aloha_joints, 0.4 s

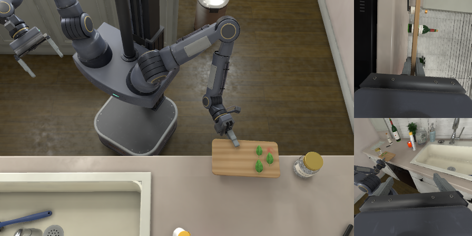R joints -26 -12 -15 115 42 58 107, 346 -65 318, 24 87 -43, 92 -34 -17, 110. L joints -32 -53 -118 126 -55 -59 66, 144 658 59, 59 81 1, 0 -1 100, 10. Torso joints 522. Camera 693 649 1296, -38 -19 -90, -52 86 4
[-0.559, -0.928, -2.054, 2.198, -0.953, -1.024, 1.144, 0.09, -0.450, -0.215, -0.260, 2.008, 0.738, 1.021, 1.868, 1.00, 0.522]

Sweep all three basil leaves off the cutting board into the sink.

[-0.545, -0.919, -2.052, 2.221, -1.010, -1.014, 1.173, 0.06, -0.449, -0.215, -0.260, 2.008, 0.739, 1.021, 1.868, 1.00, 0.522]
